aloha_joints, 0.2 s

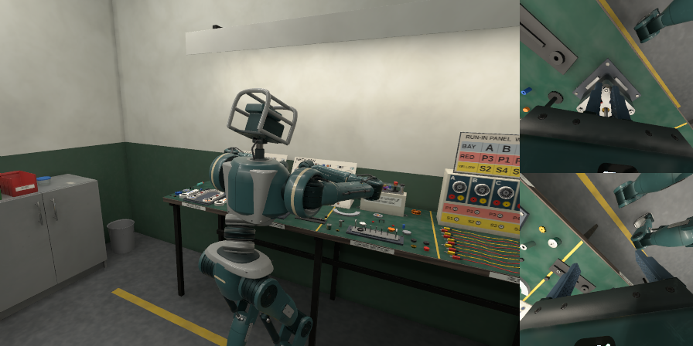R joints 86 24 -80 123 -90 99 -157, 319 -41 127, 2 0 -100, -97 26 -2, 100. L joints 96 46 -100 117 -90 82 -62, 401 164 83, 3 -1 -100, -74 67 -3, 17. Torso joints 332. Base. Camera -785 -731 611, 72 65 -23, 67 -74 2
[1.679, 0.810, -1.753, 2.047, -1.572, 1.425, -1.079, 0.15, 1.495, 0.414, -1.401, 2.144, -1.571, 1.733, -2.732, 0.91, 0.332, 0.000, 0.000, 0.000]

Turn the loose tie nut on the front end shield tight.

[1.681, 0.806, -1.761, 2.045, -1.575, 1.422, -0.596, 0.15, 1.492, 0.414, -1.405, 2.144, -1.576, 1.730, -2.732, 0.91, 0.334, 0.000, 0.000, 0.000]
